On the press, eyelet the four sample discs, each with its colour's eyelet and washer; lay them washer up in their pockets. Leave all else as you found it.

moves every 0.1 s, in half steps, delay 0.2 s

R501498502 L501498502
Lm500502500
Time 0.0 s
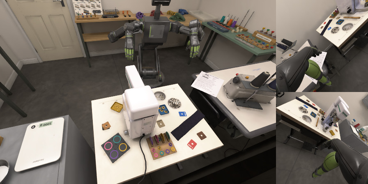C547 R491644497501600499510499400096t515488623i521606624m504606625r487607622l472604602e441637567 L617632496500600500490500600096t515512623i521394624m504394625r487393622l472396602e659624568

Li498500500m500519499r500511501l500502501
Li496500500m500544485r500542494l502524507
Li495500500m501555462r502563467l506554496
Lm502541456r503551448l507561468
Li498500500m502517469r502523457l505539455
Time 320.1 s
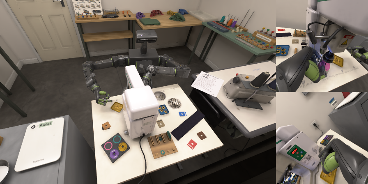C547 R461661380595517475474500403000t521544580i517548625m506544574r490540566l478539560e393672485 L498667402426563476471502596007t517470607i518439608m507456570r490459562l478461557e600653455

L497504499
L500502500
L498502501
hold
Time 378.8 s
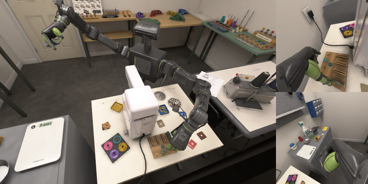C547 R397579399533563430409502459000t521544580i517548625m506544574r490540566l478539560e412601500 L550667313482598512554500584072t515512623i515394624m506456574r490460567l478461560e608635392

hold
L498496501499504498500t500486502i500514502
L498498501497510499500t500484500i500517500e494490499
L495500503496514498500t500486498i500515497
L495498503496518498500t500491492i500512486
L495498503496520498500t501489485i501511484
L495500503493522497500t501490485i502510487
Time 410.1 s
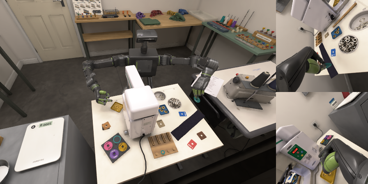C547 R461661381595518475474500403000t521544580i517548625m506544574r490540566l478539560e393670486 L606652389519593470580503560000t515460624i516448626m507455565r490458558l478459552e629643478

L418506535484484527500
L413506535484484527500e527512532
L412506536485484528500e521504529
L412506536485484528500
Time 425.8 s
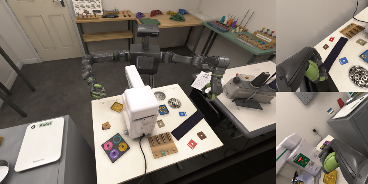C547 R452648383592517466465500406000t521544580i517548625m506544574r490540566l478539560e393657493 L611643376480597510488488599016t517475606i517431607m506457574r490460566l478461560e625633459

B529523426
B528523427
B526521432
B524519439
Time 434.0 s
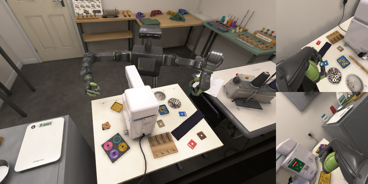C547 R447648383590518460460500408000t521544580i517548625m506544574r490540566l478539560e396657499 L590632384462590519488475596007t517470606i518439608m506457570r490459563l479461557e627631449

B485485543
B490490530
B495495516
hold
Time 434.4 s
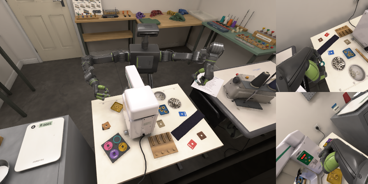C547 R462648381595517475474500403000t521544580i517548625m506544574r490540566l478539560e394657486 L603632404460591513473475593007t517470606i518439608m506457570r490459563l479461557e630631475

hold
hold
hold
hold
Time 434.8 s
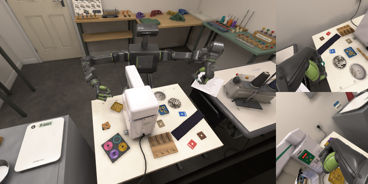C547 R464649380596518476476500403000t521544580i517548625m506544574r490540566l478539560e393657484 L605633405459590513472474592007t517470606i518439608m506457570r490459563l479461557e630631479

R501502502 L499502503
R501516502e500518500 L501516502e500518500
R501532502e500536500 L501534502e500536500
R501544502e500546500 L501546502e500546500
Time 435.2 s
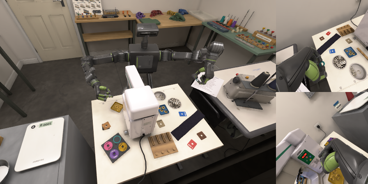C547 R464649380596518476476500403000t521544580i517548625m506544574r490540566l478539560e394657484 L604633405459591513472474592007t517470606i518439608m506457570r490459563l479461557e630631479

R501542502e500544500 L501544502e501546502
R501538502e500542500 L501536502e499540498
R499524503e500532500 L499524503e496528498
L499508503
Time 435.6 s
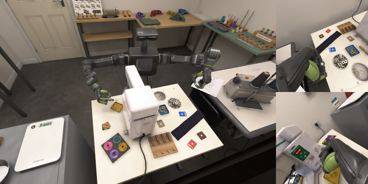C547 R464659380596518476476500403000t521544580i517548625m506544574r490540566l478539560e393666484 L605643405459591513472474592007t517470606i518439608m506457570r490459563l479461557e630640480

hold
hold
hold
hold
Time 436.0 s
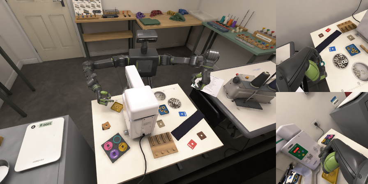C547 R464661380596518476476500403000t521544580i517548625m506544574r490540566l478539560e393670484 L604645405459591513472474593007t517470606i518439608m506457570r490459563l479461557e630644479

L483502503497500502500
L461508505494500506500
L437514509492498510500
L418518509489498512500
L408522510487498513500
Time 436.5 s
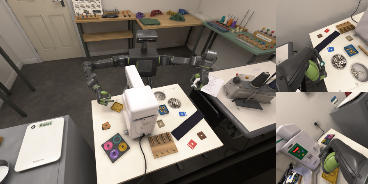C547 R464661380596518476476500403000t521544580i517548625m506544574r490540566l478539560e393670484 L600646406458590511472476593007t517470606i518439608m506457570r490459563l479461557e631645480

L403524511488498515500
L401522512488498515500e502516496
L403522511488498515500e499510494
L403522511488498515500
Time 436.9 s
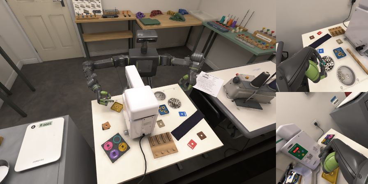C547 R464661380596518476476500403000t521544580i517548625m506544574r490540566l478539560e393670484 L581651407450586502472482594007t517470606i518439608m506457570r490459563l479461557e633651479

L403524511486500516500
L403524511486500516500
L405522510488498515500
L402522509487498513500e472506470
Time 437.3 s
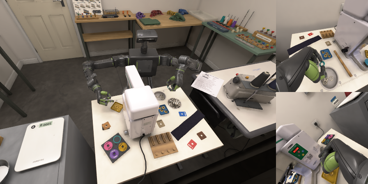C547 R464661380596518476476500403000t521544580i517548625m506544574r490540566l478539560e393670484 L559656408441581493473489596007t517470606i518439608m506457570r490459563l479461557e632654477

L405522510487498513500e467502469
L405524510488498515500e462506465
L405522510486498516500e455510462
L408520508487498513500e447510460
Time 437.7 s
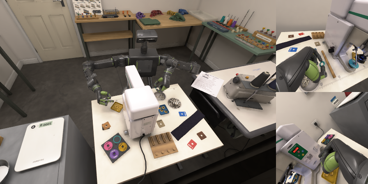C547 R464661380596518476476500403000t521544580i517548625m506544574r490540566l478539560e393670484 L537661409434573484472495596007t517470606i518439608m506457570r490459563l479461557e626655470

L413518505490498511500e442510461
L425516500494498509500e446508466
L437510494496498505500e447502472
L454506491497500502500e457500480
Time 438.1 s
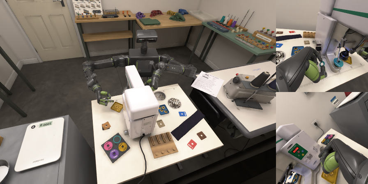C547 R464661380596517476476500403000t521544580i517548625m506544574r490540566l478539560e393670484 L516665410428565477471501596007t517470606i518439608m506457570r490459563l479461557e615657462

L467502492498500501500
L483500496
hold
hold
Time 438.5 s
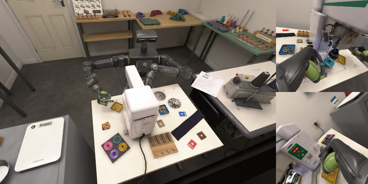C547 R464661380596518476476500403000t521544580i517548625m506544574r490540566l478539560e393670484 L504667407426563475471503596007t517470606i518439608m506457570r490459563l479461557e605657457

hold
L489496490
L476496480
L471498476
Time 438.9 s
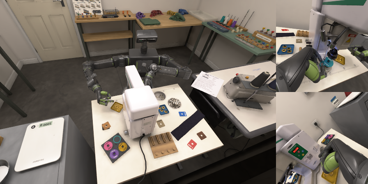C547 R464661380596518476476500403000t521544580i517548625m506544574r490540566l478539560e394670484 L504667407426563475470503595007t517470606i518439608m506457570r490459563l479461557e605657456

L472500477
L482504486
L491506494
L497504499
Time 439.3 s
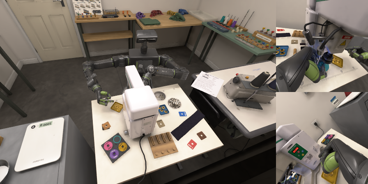C547 R464661380596518476476500403000t521544580i517548625m506544574r490540566l478539560e393670484 L497668402426563476471502596007t517470606i518439608m506457570r490459563l479461557e598658454

L498502501
L498500501
L498500501
hold
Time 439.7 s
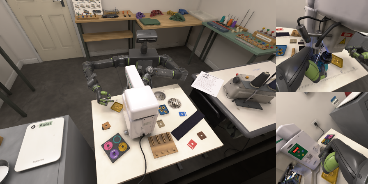C547 R464661380596518476476500403000t521544580i517548625m506544574r490540566l478539560e394670484 L496669401426563475470503595007t517470606i518439608m506457570r490459563l479461557e597659453

hold
hold
Li500501500
Li500501500
Lt500502500i500498500
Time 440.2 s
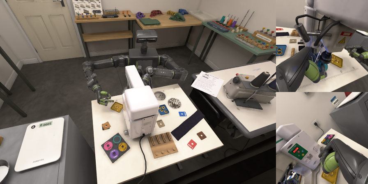C547 R464661380596518476476500403000t521544580i517548625m506544574r490540566l478539560e394670484 L496669401426563475470503595007t517470606i518439608m506457570r490459563l479461557e596659453

Lt499505500i499495500
Lt499505501
Lt500502500i500495499m500500502r500500501l500500501
Li500497499m500500503r500500502l500500502
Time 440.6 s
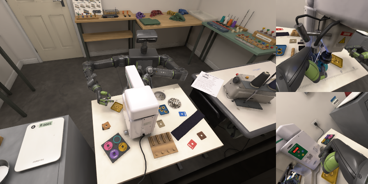C547 R464661380596518476476500403000t521544580i517548625m506544574r490540566l478539560e394670484 L496669401426563475470503595010t517472606i518437608m506457570r490459563l479461557e596659453

hold
L504494502m500500502r500500502
L512488504l500500501
L527486509
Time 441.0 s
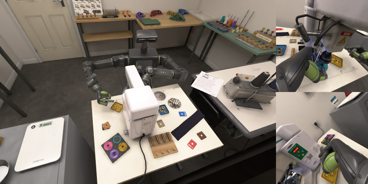C547 R464661380596518476476500403000t521544580i517548625m506544574r490540566l478539560e394670484 L496669401426563475470503595015t517474606i517432607m506457573r490459564l479461558e596659453

L546490516e540490515
L558492521
L563492522
L555496520
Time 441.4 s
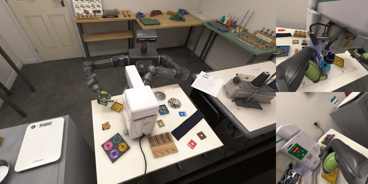C547 R464661380596517476476500403000t521544580i517548625m506544574r490540566l478539560e393670484 L501667403426563475470503595015t517474606i517432607m506457574r490459566l479461559e602658455

L540496515
L522496510
L510498505
hold
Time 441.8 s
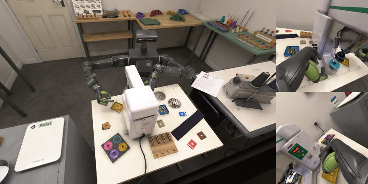C547 R464661380596518476476500403000t521544580i517548625m506544574r490540566l478539560e393670484 L513666407426563475470503595015t517474606i517432607m506457574r490459566l479461559e612659460

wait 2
Lt500501502i499499503
Lt501506509i498492511
Lt500519517i497478517
Lt501529516i499471513
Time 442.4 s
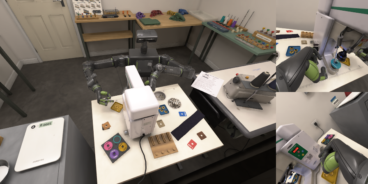C547 R464661380596518476476500403000t521544580i517548625m506544574r490540566l478539560e393670484 L514666407426563475470503595015t517474606i517431608m506457574r490459566l479461559e613659460

Lt498530507i500477505
Li501488500
Lt498509498i501493498
hold
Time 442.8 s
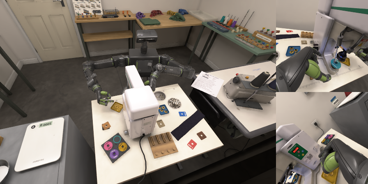C547 R464661380596518476476500403000t521544580i517548625m506544574r490540566l478539560e393670484 L514666407426563475470503595059t518503625i515401625m506457574r490459566l479461559e613659460

Lt499502500
L501498502i500497499
hold
hold
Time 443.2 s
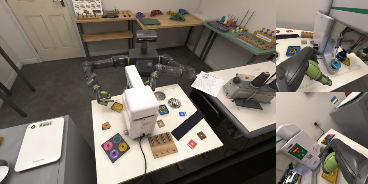C547 R464661380596518476476500403000t521544580i517548625m506544574r490540566l478539560e393670484 L514666407426563475470503595070t515512623i516398625m506457574r490459566l479461559e613659460

R512492500500508500500 L506494506494500494500t500490502i500510501
R521486499500516500500 L511492510488498489500t500485502i500512501
R526482500501520502500 L513490513487498487500t500485501i500512500
R526484500500520500500 L510492513488498489500t500490500i500510500
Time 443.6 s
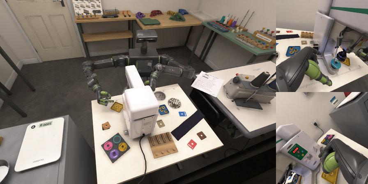C547 R464661380595518474473501404000t521544580i517548625m506544574r490540566l478539560e394669484 L514666407427564474470505595068t515510624i515399625m506457574r490459566l479461559e613658460

R526484500500518500500 L510492513487498487500t500491500i499511500
R526482500500520500500 L510492513486498485500t500489500i500512500
R531476497500528500500 L515490517481498481500t500490500i500511500
R540470496500536500500 L519486519476498477500t500491500i500512500e503468512
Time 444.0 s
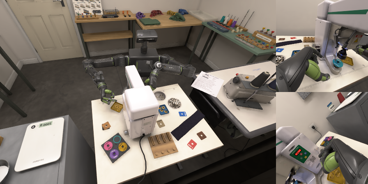C547 R470658379590518461460500408000t521544580i517548625m506544574r490540566l478539560e394665483 L516665409435568467470517594043t515494625i515415626m506457574r490459566l479461559e614655461

R545468496499538498500 L520486521475496475500t500491500i500512500
R542470492497534499500 L521486522475496475500t500491500i500513500
R536480487498522501500 L519488523475496475500t500490500i500506500
R527488486500512500500 L518488522475496475500t500489500i500505500
